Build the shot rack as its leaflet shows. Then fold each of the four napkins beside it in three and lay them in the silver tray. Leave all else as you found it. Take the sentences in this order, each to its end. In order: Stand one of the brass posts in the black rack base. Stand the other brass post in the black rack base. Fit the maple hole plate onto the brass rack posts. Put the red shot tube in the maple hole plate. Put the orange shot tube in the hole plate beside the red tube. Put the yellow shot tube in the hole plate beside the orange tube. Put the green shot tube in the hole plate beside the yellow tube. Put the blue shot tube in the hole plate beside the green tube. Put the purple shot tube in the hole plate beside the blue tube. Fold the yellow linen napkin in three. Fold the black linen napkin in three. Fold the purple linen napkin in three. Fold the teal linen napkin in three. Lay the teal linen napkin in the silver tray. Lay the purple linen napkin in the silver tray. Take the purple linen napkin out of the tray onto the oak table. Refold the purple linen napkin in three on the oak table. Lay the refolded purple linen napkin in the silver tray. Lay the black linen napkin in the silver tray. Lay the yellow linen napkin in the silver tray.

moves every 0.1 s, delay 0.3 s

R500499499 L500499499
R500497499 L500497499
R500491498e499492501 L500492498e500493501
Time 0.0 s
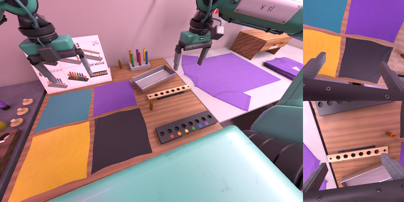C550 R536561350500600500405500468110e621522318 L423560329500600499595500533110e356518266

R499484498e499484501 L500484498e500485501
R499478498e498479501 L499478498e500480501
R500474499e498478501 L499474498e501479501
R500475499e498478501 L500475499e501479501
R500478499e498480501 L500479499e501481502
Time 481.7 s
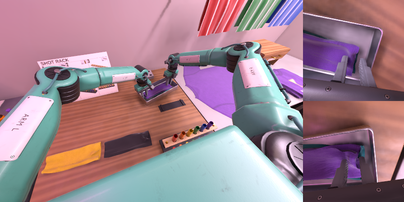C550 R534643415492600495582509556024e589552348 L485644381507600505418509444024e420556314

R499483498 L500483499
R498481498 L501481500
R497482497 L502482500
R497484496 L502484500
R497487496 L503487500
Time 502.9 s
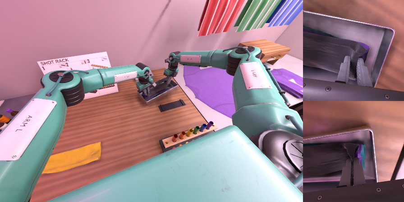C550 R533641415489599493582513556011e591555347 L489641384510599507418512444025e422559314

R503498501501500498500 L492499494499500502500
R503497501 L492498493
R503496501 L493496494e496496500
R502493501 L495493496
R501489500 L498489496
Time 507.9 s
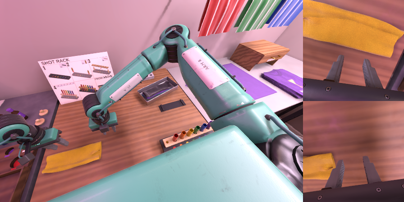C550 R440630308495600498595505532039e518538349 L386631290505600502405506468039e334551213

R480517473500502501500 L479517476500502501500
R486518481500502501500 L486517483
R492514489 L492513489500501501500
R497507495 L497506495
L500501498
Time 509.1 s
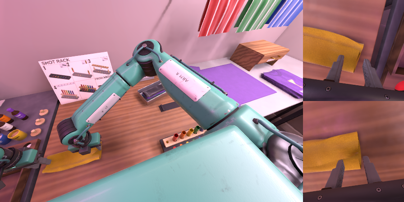C550 R423639288495600499596505527039e495546338 L368640272505600502404505473039e338559186

hold
R498503502500500500506 L500502500
R496506505 L499505501
R498508504 L500508501
R500509501500500500500 L501509500
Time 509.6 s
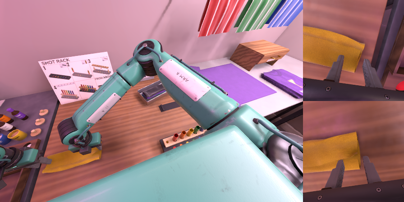C550 R423639289495600499596505527040e495546338 L368641273505600502404505473039e338558186

R501510499 L501509499
R501509499 L501509499500500500500
R501508499 L501508499
R501507500 L501507499
R501506500 L501506500
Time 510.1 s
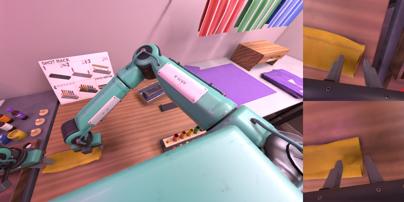C550 R422645290495600499596505527045e494549338 L368646273505600502404505473039e338558189

R501504500 L502504500
R501503499 L502502499
R501503499 L501502499
hold
hold
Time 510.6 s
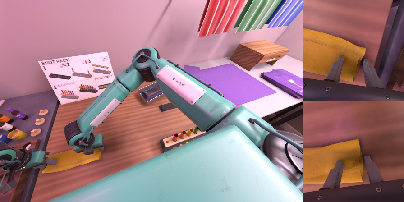C550 R422648290495600499596505527045e494552338 L368650273505600502404505473039e337558191

hold
R501500499
R501501499
hold
R501500500
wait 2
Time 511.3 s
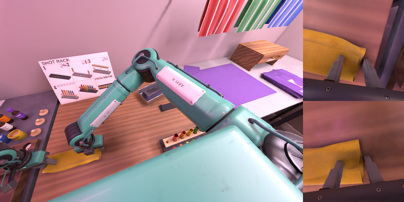C550 R421649290495600499596505527045e493553338 L368650273504600502404505473039e337558191

R501501500
R501502500
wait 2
R500502500500500500497 L502501500500500499497
hold
R498501499499500502497 L503501500
R497501498 L503501500501500499497
R497501498500500502497 L504501500
R496501498 L504501500501500499497
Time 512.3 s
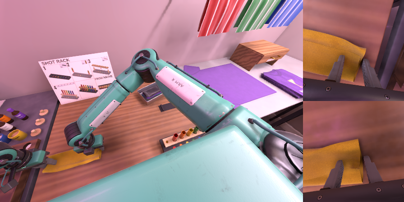C549 R421649290496600499596504527040e493553337 L368650273505600501404505473036e336558191

R497501498499500502497
R497501498 L504501500500500498497
R498501499499499502497 L505501501
R497501498 L505501501501500498497
R498501499500500502497
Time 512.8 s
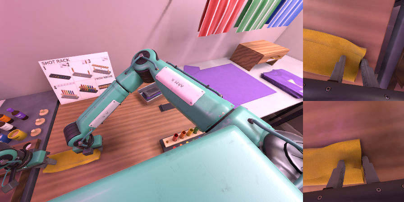C549 R420649290495600499596505526035e493553337 L368650274505600502404506473028e337558191

R497501498 L504501500501500498497
R497501498499500502497
R497501498499500503500 L505501500501500498497
R498501499499500503497 L505501501501500498500
R497501499499499503500 L504501501501500497497
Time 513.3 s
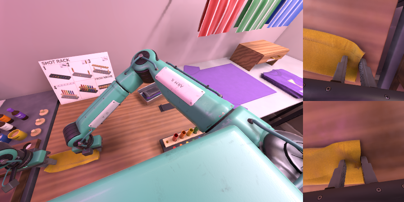C549 R419649290494600499596506527031e492553337 L369650274507600502404507473024e337558192

R497501499499499503497 L504501500501500497500
R497502498499500503500 L503501500501500498497
R497501498499500503497 L504501500501500498500
R496501498 L504501501501500498497
R497501499499500502497
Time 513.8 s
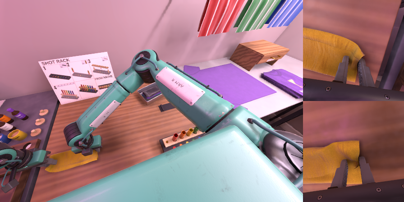C549 R418649290491600498596510527024e493554338 L370650274510599503404511473017e336558191

R498501499 L503501501500500500497
R499501499499500501497
L503501500501500499497
R500501499500500501497 L502501500501500499500
hold
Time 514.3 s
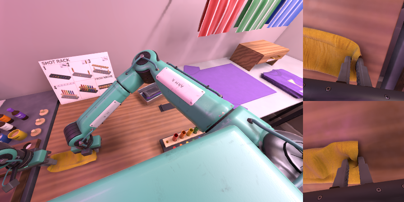C549 R417649289489599497596512526017e493554338 L371650274511599503404511473012e336558192

R500501499500500501497
hold
R500501499500499501497
hold
R501501499500500500500
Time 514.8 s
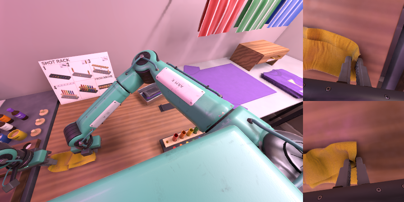C550 R417649289488599497596512526012e493554338 L371650274511599503404512473011e337558191

hold
hold
R501499499 L501499500
R501497499 L501496500
R501493500499500500497 L501492499
R501489500 L502489499500500500497
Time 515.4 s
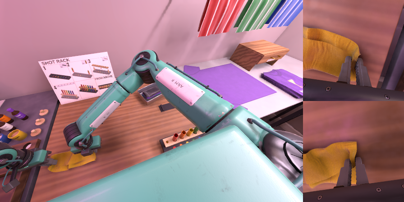C550 R417649289488599497596512527010e493554337 L372650274511599503404512473011e337558191

R502488500500500500497 L502488499
R502488500e501490500 L501488500
R501488500 L501489500
R501489499 L501489499
R501492499 L501491499
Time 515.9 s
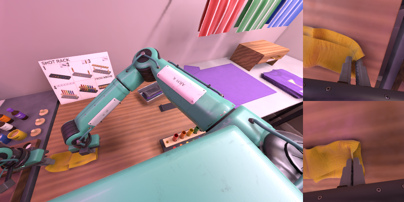C550 R417645289489599496596512527002e494552338 L372645274512599503404512473009e337558189

R501494500500500501507 L501494499
L501497500
hold
L501499500
hold
